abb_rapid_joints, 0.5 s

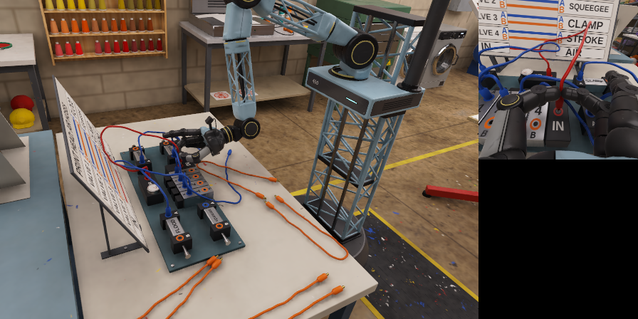R joints 19 65 18 123 -5 -82 72, 800 -23 105, 97 -4 -23, -4 -100 1, 0, tips 0 -8 158, 30 95 177, 0 15 161, -30 124 158. Torso joints 639. Base. Camera 1156 931 746, -46 -71 -54, -87 49 8
MoveAbsJ [19.1,64.5,17.9,123.2,-4.9,-81.8,72.1], vmax, fine, tool0;
g_MoveTo 0.0;
Set_thumb [0.0,-8.2,157.9];
Set_index [30.3,94.6,176.6];
Set_middle [0.0,14.7,160.7];
Set_ring [-30.3,123.5,157.7];
Set_torso [639.2];
Set_base [0.0,0.0,0.0];

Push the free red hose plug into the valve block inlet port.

MoveAbsJ [19.0,66.0,17.7,122.3,-5.3,-82.4,72.1], vmax, fine, tool0;
Set_thumb [0.0,-2.8,154.6];
Set_index [30.3,94.5,176.7];
Set_middle [0.0,4.9,155.9];
Set_ring [-30.3,123.4,157.8];
Set_base [-0.1,0.0,0.0];
